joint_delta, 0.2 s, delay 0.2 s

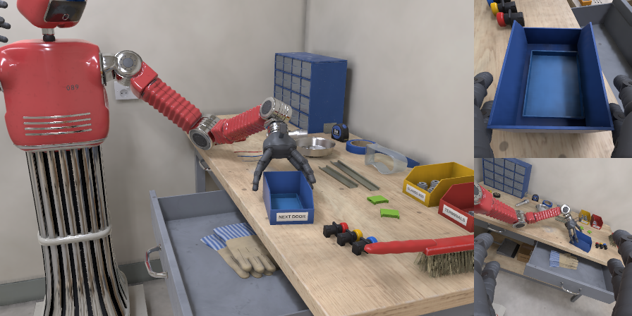R joints 79 34 -24 108 120 -78 57, 404 -60 613, -7 95 -29, 93 17 33, 126, tips 18 -74 147, 18 74 147, -18 74 147, -18 -74 147. L joints 32 42 18 75 58 -76 53, 626 591 208, 74 -19 -64, -24 -97 0, 126, tips 18 74 147, 18 -74 146, -18 -74 147, -18 74 147. Torso joints 431. Camera 1589 171 633, -91 27 -32, 29 96 0

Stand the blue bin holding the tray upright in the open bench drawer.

L501499499498499502499491t500491500i500509500m500509500r500491500
